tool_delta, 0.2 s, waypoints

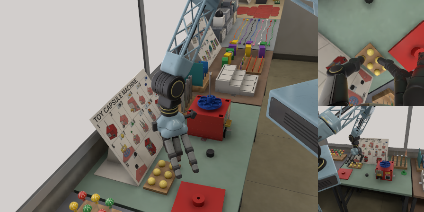R 0 696 811, 0 100 -1, 38 -1 -93, 36, tips 0 -31 176, 30 125 156, 0 29 178, -30 122 159. Camera 785, -3 52 85, 100 7 0

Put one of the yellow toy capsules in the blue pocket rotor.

R499502514500500500501t500500500i500500501m500501501r500503497
